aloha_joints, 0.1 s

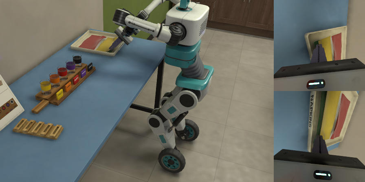R joints 103 33 -116 113 -130 61 -2, 561 -104 35, 63 9 -77, 76 11 64, 2. L joints 107 19 -119 112 56 -73 22, 534 85 35, 63 9 -77, 76 12 64, 2. Torso joints 285. Base. Camera -410 1797 961, 33 -77 -55, -91 -42 4
[1.875, 0.335, -2.080, 1.961, 0.977, -1.269, 0.387, 0.02, 1.792, 0.579, -2.016, 1.973, -2.275, 1.057, -0.040, 0.02, 0.285, 0.000, 0.000, 0.000]

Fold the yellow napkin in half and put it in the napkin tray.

[1.880, 0.338, -2.074, 1.964, 0.996, -1.270, 0.376, 0.00, 1.797, 0.584, -2.013, 1.976, -2.256, 1.057, -0.049, 0.00, 0.285, 0.000, 0.000, 0.000]
